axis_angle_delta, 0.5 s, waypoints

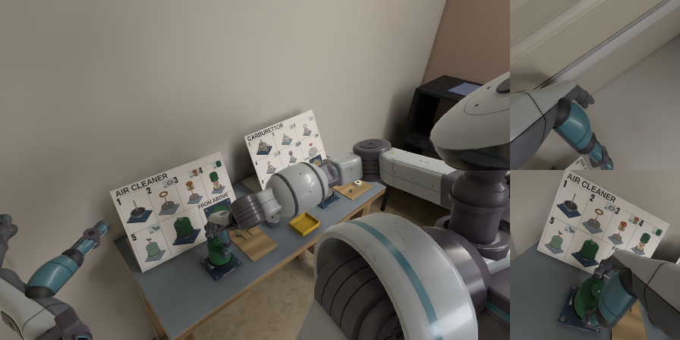R 556 319 97, -2 13 -99, 98 18 0, 70, tips 21 12 153, 34 102 155, 10 103 154. L 274 625 563, 95 -31 6, -30 -95 -11, 119, tips 21 13 152, 30 -130 154, 6 -130 154. Base. Camera -160 453 914, 76 -29 -58, -36 -93 -1

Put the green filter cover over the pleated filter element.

right position: 0.0 0.0 -0.6; rotation: 0.88 0.45 -0.16 0.1; gripper: 5.5; thumb: 0.1 1.1 0.0; index: -0.1 -0.6 -0.1; middle: -0.1 -0.5 0.0
left position: 0.0 0.0 0.0
base: 0.0 0.0 0.0
